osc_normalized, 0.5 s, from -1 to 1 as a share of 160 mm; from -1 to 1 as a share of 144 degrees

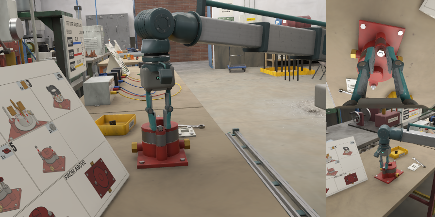R 791 417 101, 0 0 -100, 98 19 0, 21. Base. Camera 829 1253 302, -5 -98 -20, -100 7 -5

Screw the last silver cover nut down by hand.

[0.000, 0.000, 0.000, 0.000, 0.000, 0.411, 0.55, 0.000, 0.000, 0.000]
